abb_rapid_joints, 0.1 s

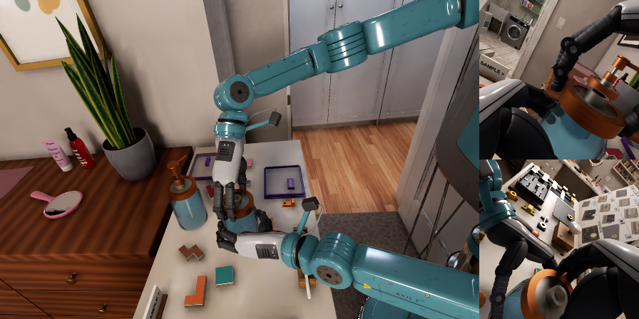R joints 76 9 -74 41 95 -59 -46, 602 -39 130, 0 0 -100, 36 93 0, 67, tips 15 7 124, 24 89 125, 6 88 125. L joints 32 4 -40 62 16 -8 84, 602 -34 68, 33 -89 -31, -94 -34 0, 73, tips 15 -2 124, 24 -90 125, 6 -91 125. Torso joints 457. Camera 544 348 521, 7 -80 -59, -99 1 -14
T_ROB_R: MoveAbsJ [76.0,9.0,-73.6,41.3,95.1,-58.8,-46.3], vmax, fine, tool0;
T_ROB_R: g_MoveTo 67.0;
T_ROB_R: Set_thumb [15.3,6.7,124.5];
T_ROB_R: Set_index [23.6,89.1,125.2];
T_ROB_R: Set_middle [5.7,88.3,125.0];
T_ROB_L: MoveAbsJ [31.6,4.3,-40.0,61.7,16.4,-7.9,84.2], vmax, fine, tool0;
T_ROB_L: g_MoveTo 73.4;
T_ROB_L: Set_thumb [14.9,-1.9,124.3];
T_ROB_L: Set_index [23.8,-89.9,125.2];
T_ROB_L: Set_middle [6.2,-90.7,125.3];
Set_torso [456.8];

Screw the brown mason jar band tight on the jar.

T_ROB_R: MoveAbsJ [75.6,12.7,-76.3,50.2,89.6,-54.0,-31.3], vmax, fine, tool0;
T_ROB_R: g_MoveTo 51.1;
T_ROB_R: Set_thumb [16.3,25.7,123.5];
T_ROB_R: Set_index [22.6,77.1,125.2];
T_ROB_R: Set_middle [5.7,77.3,124.0];
T_ROB_L: MoveAbsJ [31.7,4.3,-40.2,61.7,16.5,-8.0,84.3], vmax, fine, tool0;
T_ROB_L: g_MoveTo 58.7;
T_ROB_L: Set_thumb [16.0,-22.9,123.5];
T_ROB_L: Set_index [23.1,-77.9,125.2];
T_ROB_L: Set_middle [6.1,-83.0,125.1];
